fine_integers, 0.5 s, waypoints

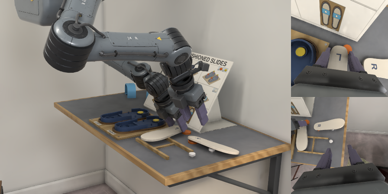R 277 -408 967, 48 12 -87, 26 -97 1, 52. L 423 -123 831, 53 9 -85, 17 -99 0, 57. Base. Camera -494 -1353 1361, 51 82 -26, 85 -53 1
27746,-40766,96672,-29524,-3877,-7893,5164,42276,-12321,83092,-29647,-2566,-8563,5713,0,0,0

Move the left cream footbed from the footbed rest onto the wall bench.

27744,-40763,96673,-29525,-3877,-7893,5164,41553,-10880,86520,-29913,-1630,-8220,4616,-1,12,0
